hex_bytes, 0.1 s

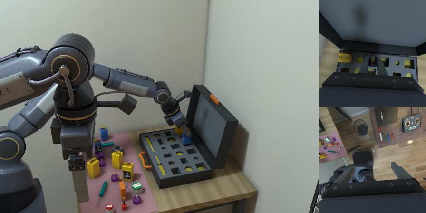R -138 414 506, 0 100 0, 12 0 -99, 110. L 113 761 1196, 48 87 15, 30 0 -95, 22. Base. Camera 1669, 0 47 88, 100 0 0

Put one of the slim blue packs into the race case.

7FB8027FE8008008000007FD8007FD800800800E0A800800800
